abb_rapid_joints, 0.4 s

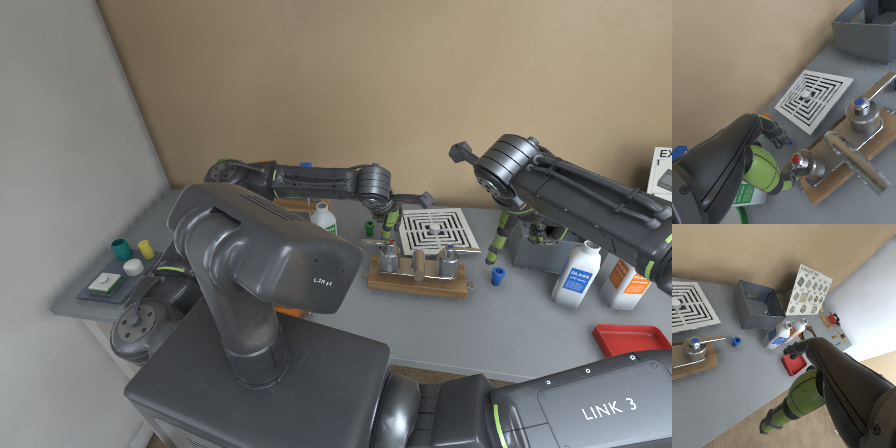R joints -5 135 35 120 105 -85 89, 381 -294 289, 0 0 -100, 75 -66 0, 96, tips 15 -12 123, 23 106 124, 6 106 125, -9 40 67, -21 39 60. L joints 106 11 -91 93 69 -86 82, 510 -41 156, 0 0 -100, -100 0 0, 41, tips 15 -19 124, 24 -74 125, 6 -75 125, -10 -40 66, -21 -39 60. Torso joints 276. Base. Camera -156 -188 716, 72 32 -61, 36 -93 -5
T_ROB_R: MoveAbsJ [-4.8,135.5,35.3,119.6,104.8,-85.1,89.1], vmax, fine, tool0;
T_ROB_R: g_MoveTo 96.0;
T_ROB_R: Set_thumb [15.1,-12.3,123.0];
T_ROB_R: Set_index [23.3,105.5,124.3];
T_ROB_R: Set_middle [5.9,106.3,125.3];
T_ROB_R: Set_ring [-9.5,39.9,66.5];
T_ROB_R: Set_little [-21.1,38.7,60.1];
T_ROB_L: MoveAbsJ [105.6,11.3,-90.7,92.9,68.7,-86.2,82.4], vmax, fine, tool0;
T_ROB_L: g_MoveTo 40.8;
T_ROB_L: Set_thumb [14.9,-19.1,124.2];
T_ROB_L: Set_index [23.8,-74.4,125.4];
T_ROB_L: Set_middle [5.9,-75.2,125.1];
T_ROB_L: Set_ring [-10.1,-40.2,66.4];
T_ROB_L: Set_little [-21.0,-39.0,59.9];
Set_torso [276.2];
Set_base [0.0,0.0,0.0];

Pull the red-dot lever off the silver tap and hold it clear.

T_ROB_R: Set_thumb [14.9,-12.0,123.1];
T_ROB_R: Set_index [23.1,105.6,124.2];
T_ROB_R: Set_middle [6.0,106.3,125.3];
T_ROB_R: Set_little [-20.9,38.5,60.0];
T_ROB_L: MoveAbsJ [102.8,10.9,-92.4,93.8,65.7,-84.9,84.4], vmax, fine, tool0;
T_ROB_L: g_MoveTo 33.9;
T_ROB_L: Set_thumb [14.9,-24.1,124.3];
T_ROB_L: Set_index [23.8,-69.4,125.4];
T_ROB_L: Set_middle [5.9,-70.2,125.1];
T_ROB_L: Set_ring [-10.2,-39.6,65.9];
T_ROB_L: Set_little [-21.4,-39.7,59.3];
Set_base [-0.1,-0.1,0.0];
